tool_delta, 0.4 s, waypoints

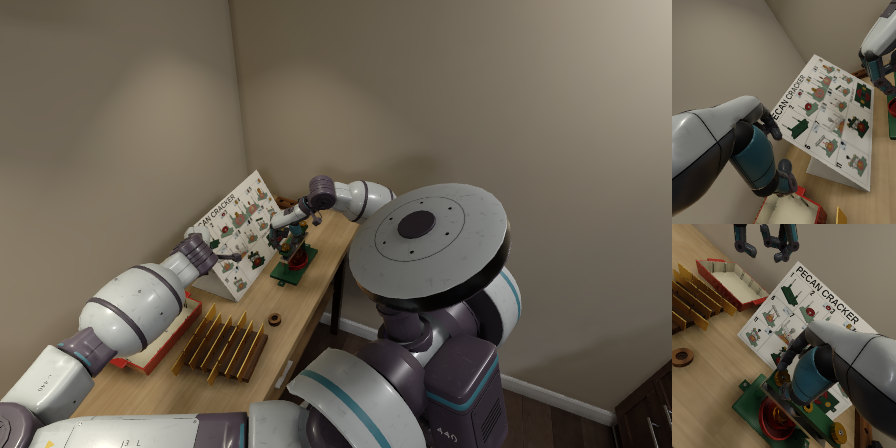R -128 852 930, -2 100 2, -100 -2 10, 7, tips 11 38 153, 30 77 154, 9 56 87. L -357 778 778, -20 94 27, 32 32 -89, 23, tips 24 -28 133, 25 -89 136, 9 -54 93. Base. Camera 1011, 4 63 78, 100 -6 0

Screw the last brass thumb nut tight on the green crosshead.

R500500499502501501505t504495500i499507500m500500499 L500500500500500500499t500500500i500499500m500500499 B500500500
